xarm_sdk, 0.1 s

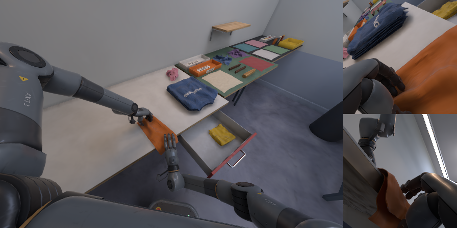R 465 88 777, 92 27 -28, 27 7 96, 95, tips 17 -9 123, 29 103 125, 6 103 125, -18 103 121. L 572 248 817, -1 -1 -100, -78 62 0, 39, tips 17 -18 123, 26 -74 125, 6 -74 124, -14 -68 121. Base. Head 9 49. Camera 127 12 1437, 65 10 -75, 15 -99 0
right.set_servo_cartesian([465.3, 87.8, 776.7, 106.3, -0.3, 106.0])
right.set_gripper_position(844)
right.move_thumb(16.5, -9.0, 122.8)
right.move_index(28.7, 102.6, 124.7)
right.move_middle(5.6, 102.8, 124.7)
right.move_ring(-17.6, 102.9, 121.4)
left.set_servo_cartesian([572.4, 248.1, 817.2, 179.9, -1.2, -128.6])
left.set_gripper_position(343)
left.move_thumb(17.1, -18.4, 123.3)
left.move_index(26.0, -73.5, 124.6)
left.move_middle(5.6, -73.7, 124.1)
left.move_ring(-14.4, -67.8, 121.0)
base.move(0.0, 0.0, 0.0)
head.move(8.6, 48.6)

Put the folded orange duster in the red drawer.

right.set_servo_cartesian([465.8, 88.2, 776.8, 106.0, -0.2, 106.0])
right.set_gripper_position(845)
right.move_thumb(16.6, -9.2, 122.8)
right.move_index(28.9, 102.6, 124.7)
right.move_middle(5.6, 103.0, 124.7)
right.move_ring(-17.8, 103.1, 121.3)
left.set_servo_cartesian([572.2, 248.1, 815.9, 179.9, -1.2, -128.6])
left.set_gripper_position(344)
left.move_thumb(17.0, -18.7, 123.3)
left.move_index(26.2, -74.3, 124.6)
left.move_middle(5.6, -73.5, 124.2)
left.move_ring(-14.5, -67.7, 121.0)
base.move(-0.1, 0.0, 0.0)
